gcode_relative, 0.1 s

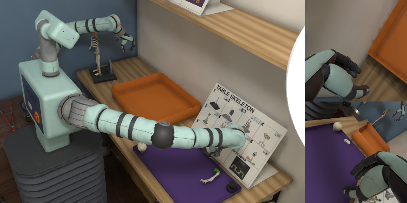R 475 -473 126, 1 8 -100, 2 100 8, 25, tips 13 20 105, 18 58 106, 3 58 105. L 554 303 271, -1 18 -98, -98 17 5, 27, tips 13 -20 104, 17 -59 105, 4 -59 105. Base. Camera -274 -1128 1059, 47 67 -57, 82 -57 2

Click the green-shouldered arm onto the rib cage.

T1 G91 G1 X-0.9 Y-12.2 Z-10.8 A-0.5 B-3.1 C0.6 S25.3
T2 G91 G1 X-0.3 Y-1.0 Z-1.5 A0.0 B0.0 C0.0 S27.1
